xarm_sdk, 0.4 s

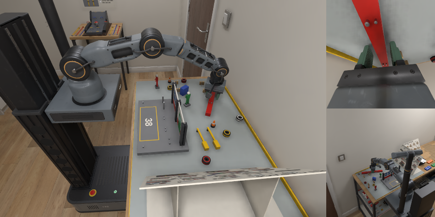R 691 69 37, 6 16 -98, -92 39 1, 44. Base. Camera 375 -661 609, 4 74 -67, 100 -5 1
arm.set_servo_cartesian([690.7, 68.8, 37.2, 179.6, 10.1, -112.7])
arm.set_gripper_position(401)
base.move(0.0, 0.0, 0.0)

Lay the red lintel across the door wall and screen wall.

arm.set_servo_cartesian([691.0, 70.0, 27.5, 179.8, 10.1, -112.6])
base.move(0.1, 0.0, 0.0)
